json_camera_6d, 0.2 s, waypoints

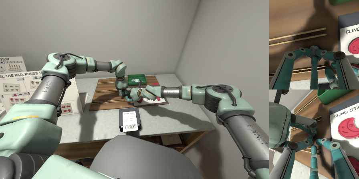R -53 43 682, -61 11 78, 52 80 30, 11, tips 0 -14 147, 12 7 146, -12 7 147. L -98 35 724, 0 74 68, 91 -28 31, 16, tips 0 16 143, 17 -9 145, -12 -6 142. Base. Camera 537, 0 -74 -67
{"right": {"position": [-0.053, 0.043, 0.682], "rotation": [0.597, -0.585, 0.549, 0.516, 0.804, 0.297], "gripper": 0.011, "thumb": [0.000, -0.014, 0.147], "index": [0.012, 0.007, 0.146], "middle": [-0.012, 0.007, 0.147]}, "left": {"position": [-0.098, 0.035, 0.724], "rotation": [-0.423, -0.615, 0.665, 0.906, -0.284, 0.314], "gripper": 0.016, "thumb": [0.000, 0.016, 0.143], "index": [0.017, -0.009, 0.145], "middle": [-0.012, -0.006, 0.142]}, "base": [0.000, 0.000, 0.000]}

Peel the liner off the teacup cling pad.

{"right": {"position": [-0.054, 0.042, 0.683], "rotation": [0.596, -0.586, 0.549, 0.518, 0.803, 0.294], "gripper": 0.012, "thumb": [0.000, -0.014, 0.147], "index": [0.012, 0.007, 0.147], "middle": [-0.012, 0.007, 0.147]}, "left": {"position": [-0.098, 0.036, 0.725], "rotation": [-0.422, -0.615, 0.666, 0.906, -0.282, 0.315], "gripper": 0.003, "thumb": [0.000, 0.010, 0.140], "index": [0.003, -0.002, 0.137], "middle": [-0.003, -0.002, 0.138]}, "base": [0.000, 0.000, 0.001]}
